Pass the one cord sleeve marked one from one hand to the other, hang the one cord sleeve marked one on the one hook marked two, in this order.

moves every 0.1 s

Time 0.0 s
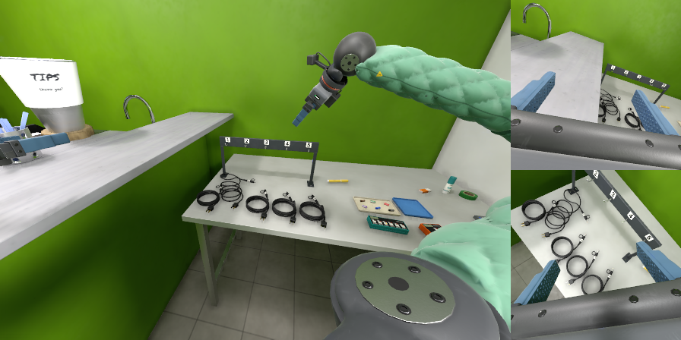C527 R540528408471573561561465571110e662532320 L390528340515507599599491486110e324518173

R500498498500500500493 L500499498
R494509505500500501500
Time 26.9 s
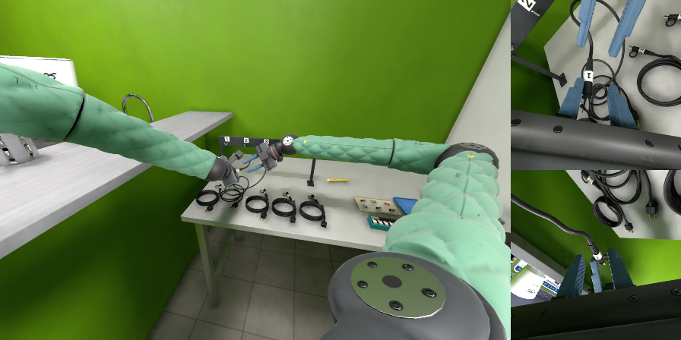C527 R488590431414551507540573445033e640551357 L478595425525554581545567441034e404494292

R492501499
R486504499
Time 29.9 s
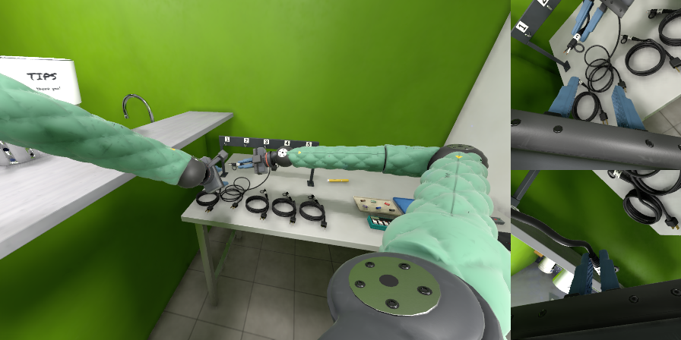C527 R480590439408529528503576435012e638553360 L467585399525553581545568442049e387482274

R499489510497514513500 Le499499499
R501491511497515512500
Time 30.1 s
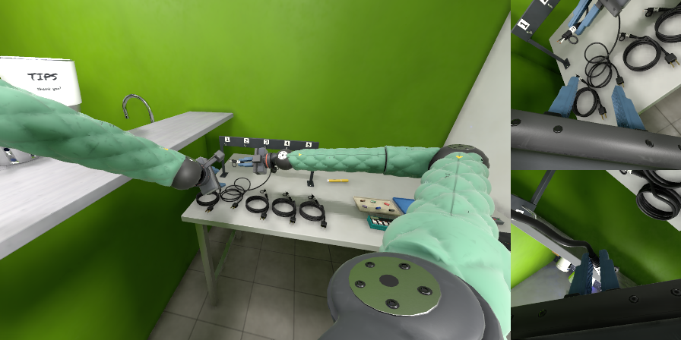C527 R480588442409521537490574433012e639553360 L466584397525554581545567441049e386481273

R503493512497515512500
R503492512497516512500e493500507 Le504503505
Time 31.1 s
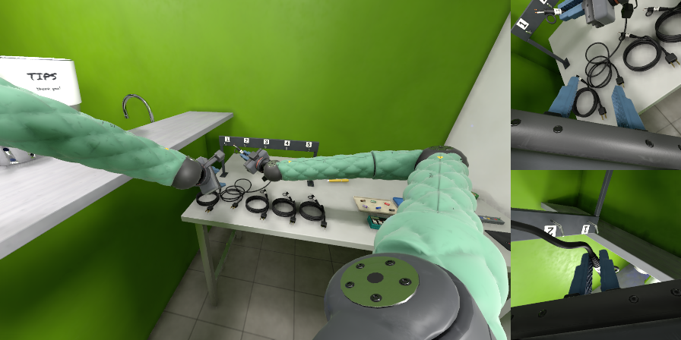C527 R484582455439496579430549448012e633557366 L466584397525554580545567441049e386481272

R505493510496517511500
R505493511496517510500
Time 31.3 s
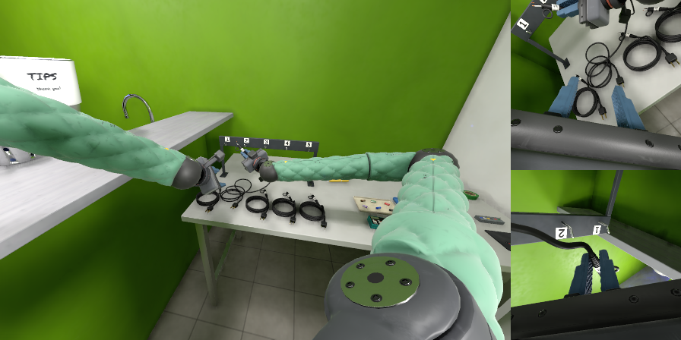C527 R485581457450495586420541456012e630560369 L466584397525554580545567441049e386481272

R505494510495516509500
R505494510495516509500
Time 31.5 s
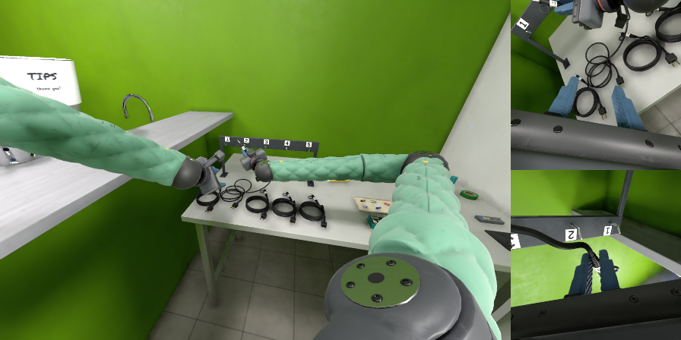C527 R486580460460495592413534464012e627563371 L466584397525554580545567441049e386481272

R506494509495517509500
R505493509495518509500
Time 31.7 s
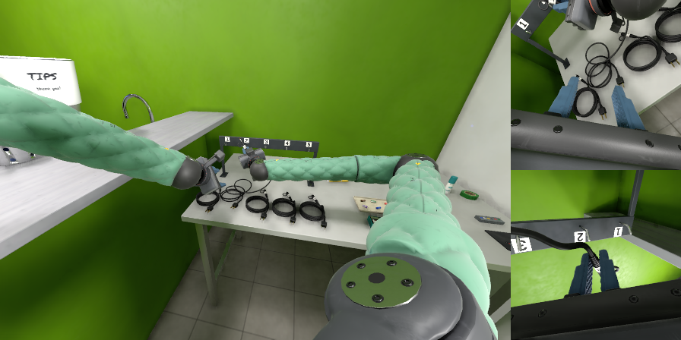C527 R487579462471496596408527473012e623566374 L466584397525554580545567441049e386481272

R505494509495517508500
R505499513495514507500
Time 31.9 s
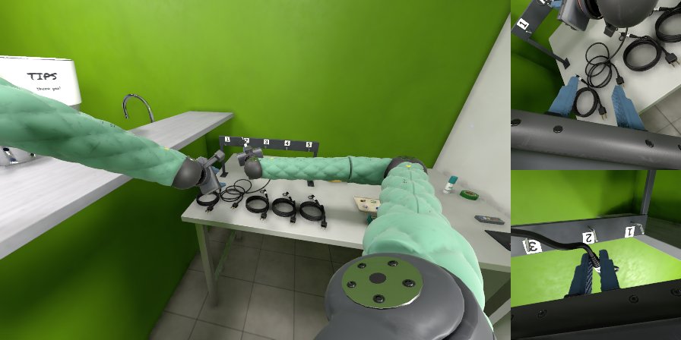C527 R489579464484498599403521484012e619569377 L467584397525554580545567441049e386481272

R506503517497511505500
R505502513498507503500
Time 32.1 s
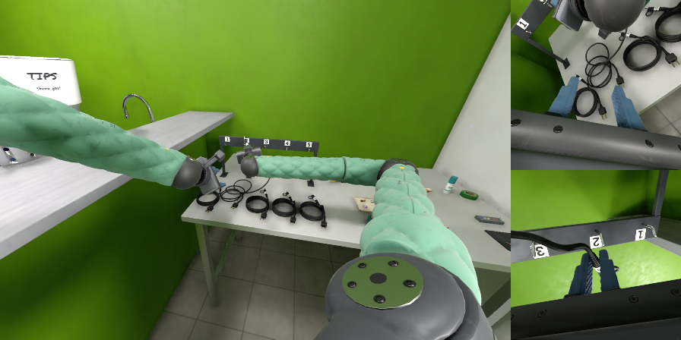C527 R490580468492501600402517492012e616572379 L467584397525554580545567441049e386481272

hold
hold
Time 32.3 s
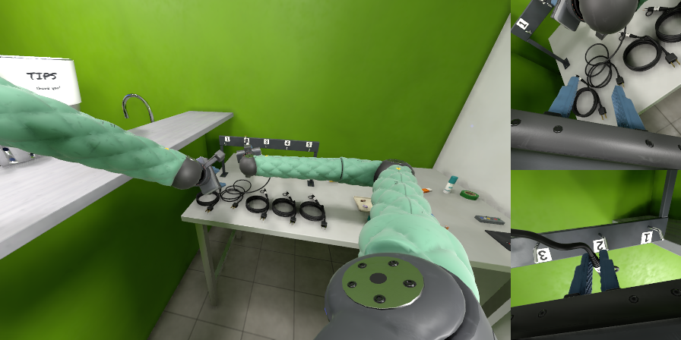C527 R490580469494502600401516494012e615573380 L467584396525554580545567441049e386481272

hold
hold
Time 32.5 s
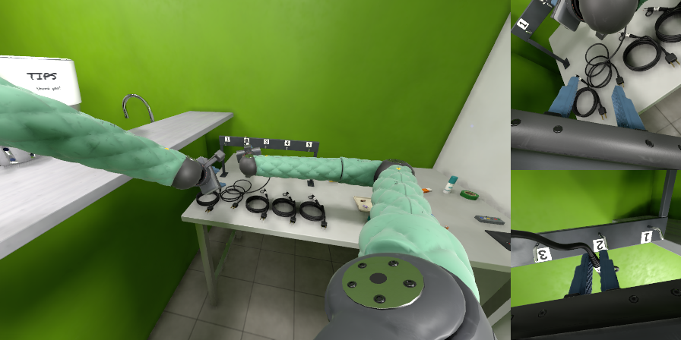C527 R490580469494502600401516494012e615573380 L467584396525554580545567441049e386481272

hold
R500504504
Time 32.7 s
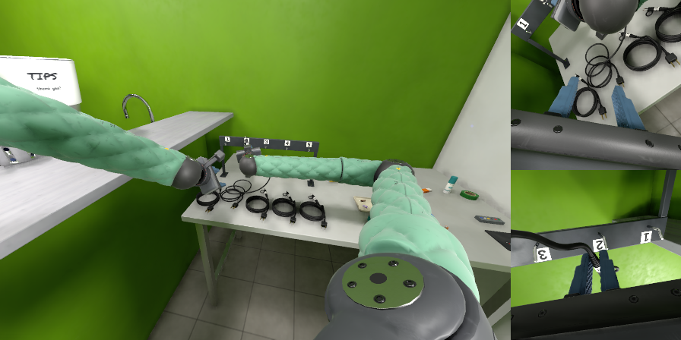C527 R490580469494501600401516494012e615573380 L467584396525554580545567441049e386481272

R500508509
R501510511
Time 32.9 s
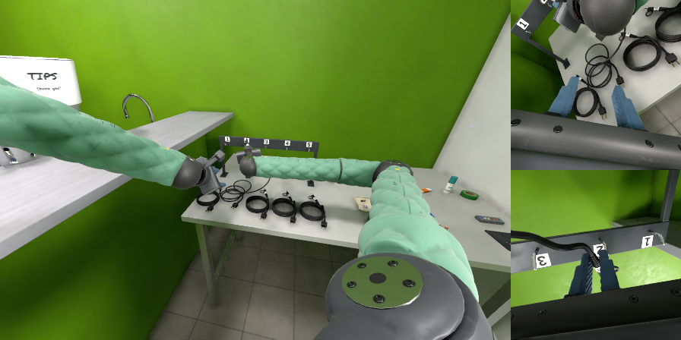C527 R490582472494501600401516494012e614573380 L467584397525554580545567441049e386481272

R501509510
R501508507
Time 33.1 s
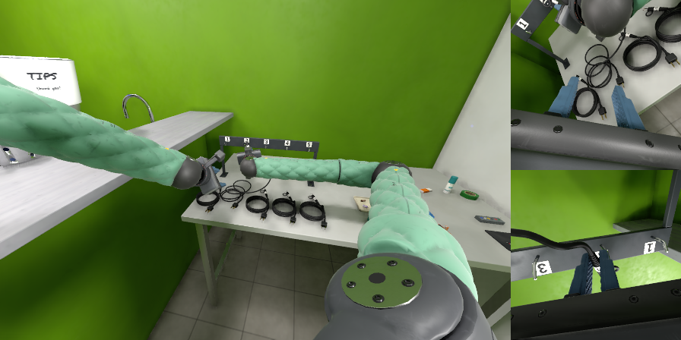C527 R491585474494502600401516494012e614574380 L467584396525554580545567441049e386481272

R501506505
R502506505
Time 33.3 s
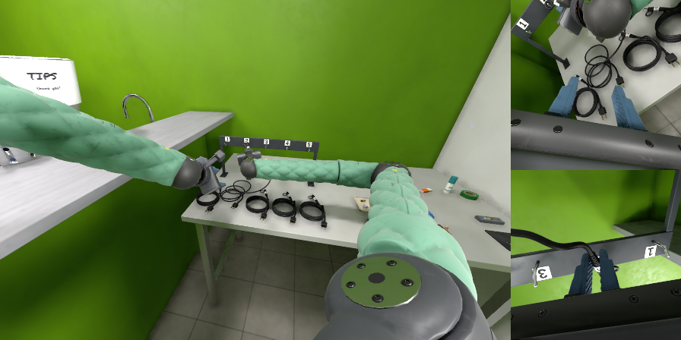C527 R491587475494501600401516494012e614575380 L467584396525554580545567441049e386481272

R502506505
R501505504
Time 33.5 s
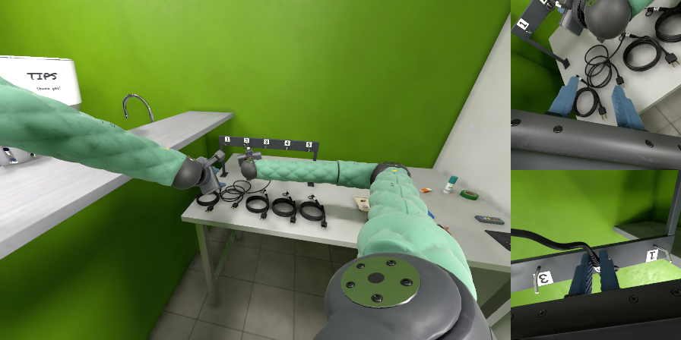C527 R491588477494501600401516494012e614575381 L467584396525554580545567441049e386481272

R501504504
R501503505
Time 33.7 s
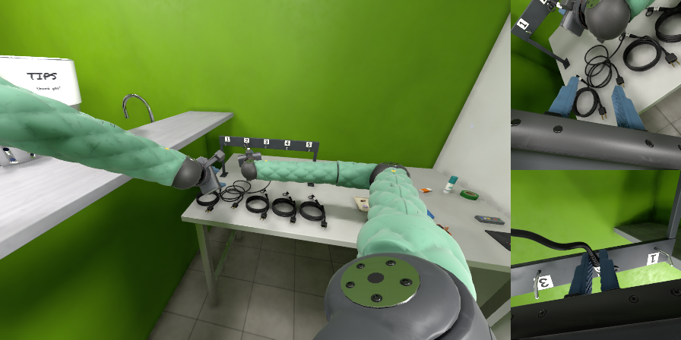C527 R491590478494502600401516494012e613576381 L467584396525554580545567441049e386481272

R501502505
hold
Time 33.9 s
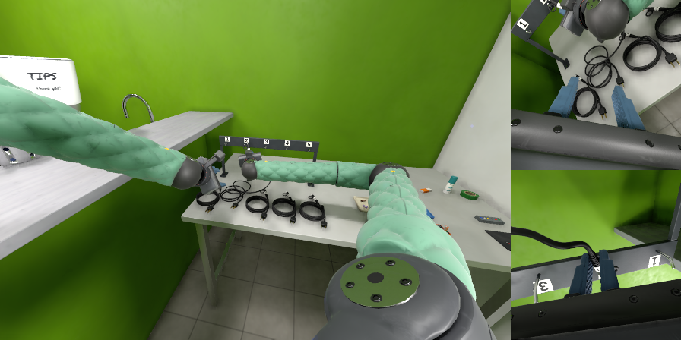C527 R491590479494501600401516494012e613576381 L467584396525554580545567441049e386481272

R501499500
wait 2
R500499499500500500536
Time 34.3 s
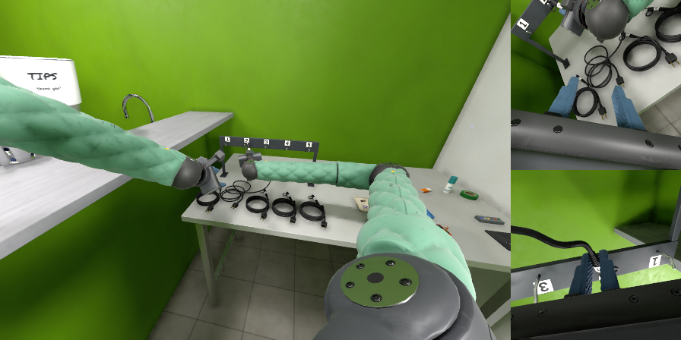C527 R492590479494501600401516494012e613576381 L467584397525554580545567441049e386481272

hold
hold
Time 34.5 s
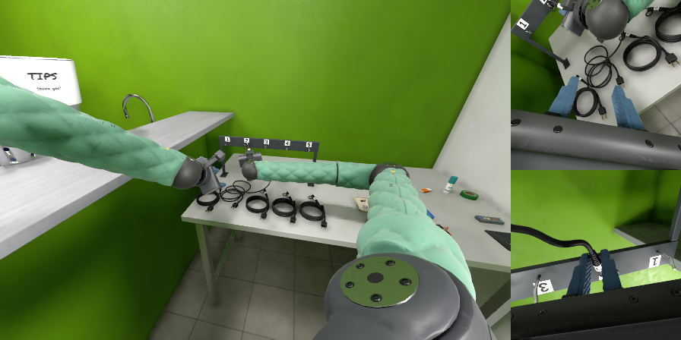C527 R492591480494501600401516493026e613576381 L467584397525554580545567441049e386481272

R500497498
hold
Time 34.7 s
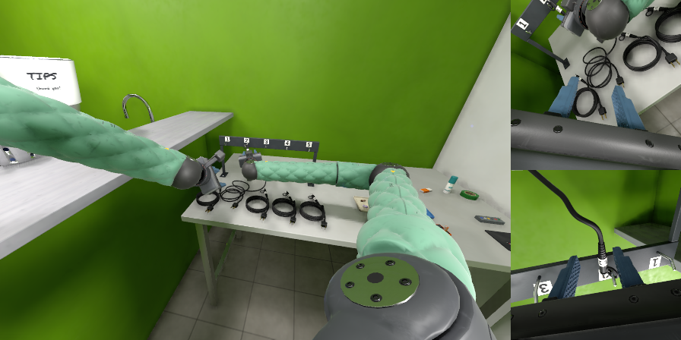C527 R492591479494501600401516494048e613576381 L467584396525554580545567441049e386481272

hold
R500498496
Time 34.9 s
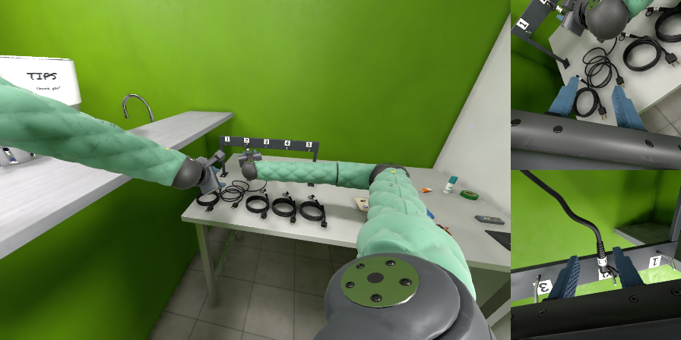C527 R492590479494501600401516494048e613576381 L467584396525554580545567441049e386481272

R501498485
R503497473
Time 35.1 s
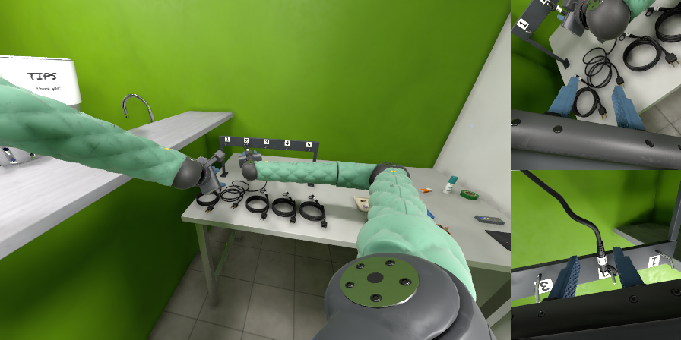C527 R492590479494501600401516494048e614576380 L467584396525554580545567441049e386481272

R508495465
R514493463
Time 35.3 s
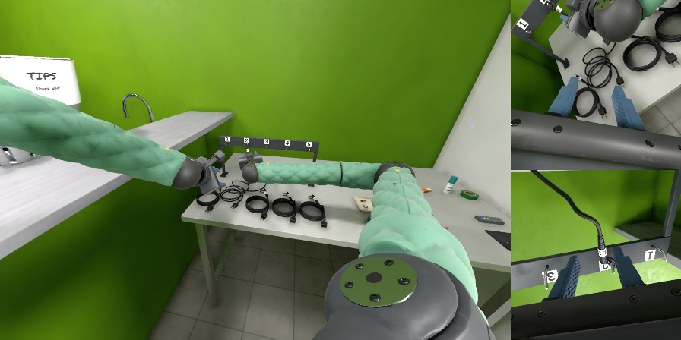C527 R493590470494501600401516493048e617574379 L467584396525554580545567441049e386481272

R521490458
R524490457
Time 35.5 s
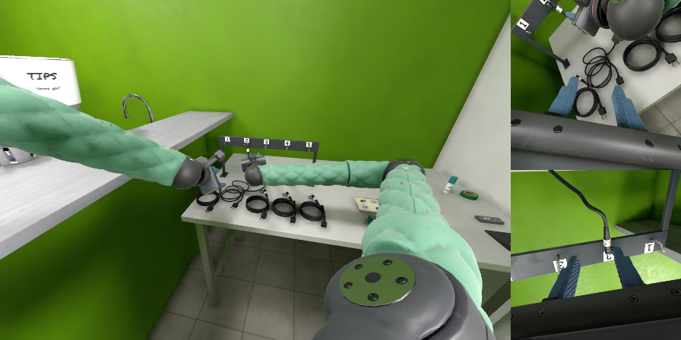C527 R497589462493501600401516493048e621569376 L467584396525554580545567441049e386481272

R517492470
R507496487
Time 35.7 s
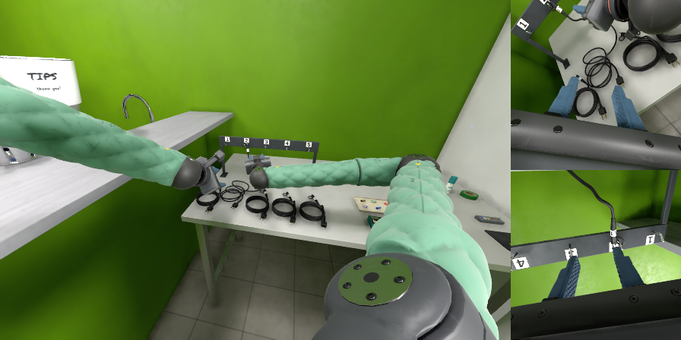C527 R501587455493501600401516493048e626565373 L467584397525554580545567441049e386481272

hold
hold
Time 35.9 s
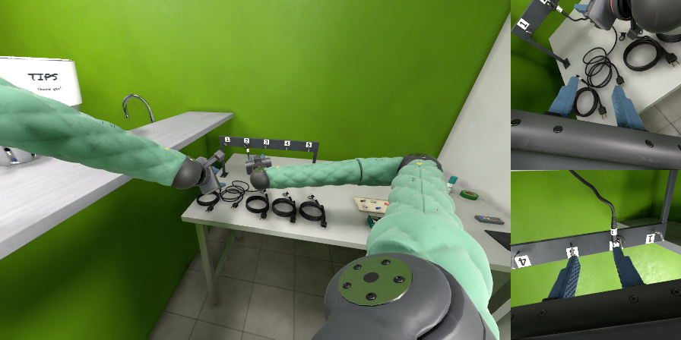C527 R501587455494501600401516493048e626565373 L466584397525554580545567441049e386481273

R500498499 L500499498
hold
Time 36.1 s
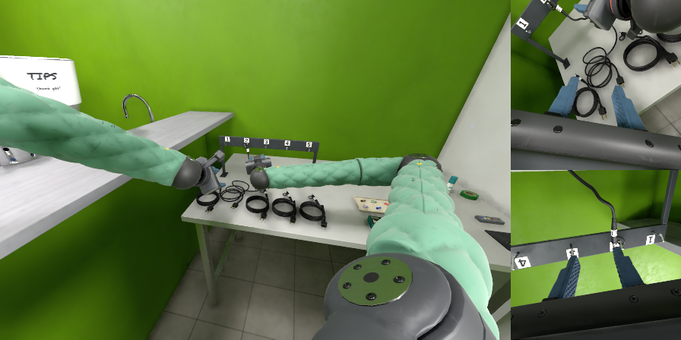C527 R501587455494501600401516493048e626565372 L466584397525554580545567441049e386481272

hold
R500497497 L500498498
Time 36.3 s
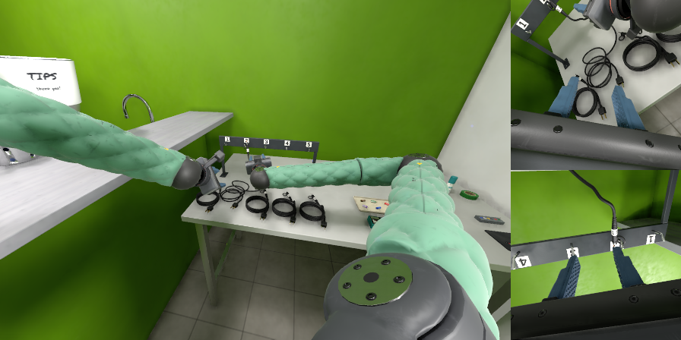C527 R501587455494501600401516494048e626565372 L466584396525554580545567441049e386481272

L500498499
hold
